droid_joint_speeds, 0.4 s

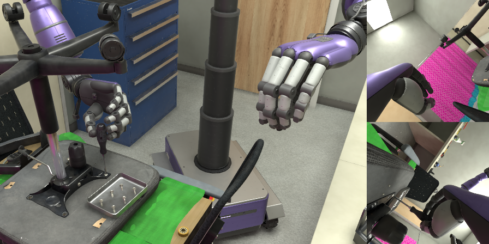R joints -2 63 -65 83 -114 -61 80, 538 -619 906, 95 -30 -5, 30 95 -1, 26, tips 27 56 217, 37 108 219, 7 109 219, -22 105 212, -48 108 191. L joints 70 -4 -91 38 -27 23 86, 949 -259 1140, 31 -46 -83, -19 83 -53, 16, tips 26 -61 217, 37 -103 219, 7 -103 219, -22 -104 213, -49 -108 191. Torso joints 788. Camera 1647 -705 1605, -81 26 -52, 29 96 2

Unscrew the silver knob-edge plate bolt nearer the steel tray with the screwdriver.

[-0.01, 0.01, 0.00, 0.02, 0.01, 0.00, 0.00, 0.93, 0.000, 0.000, 0.000, 0.000, 0.000, 0.000, 0.000, 0.000, 0.000, 0.000, 0.000, 0.000, 0.000, 0.000, 0.000, 0.00, 0.00, 0.00, 0.00, 0.00, 0.00, 0.00, 0.90, 0.000, 0.000, 0.000, 0.000, 0.000, 0.000, 0.000, 0.000, 0.000, 0.000, 0.000, 0.000, 0.000, 0.000, 0.000, 0.000]
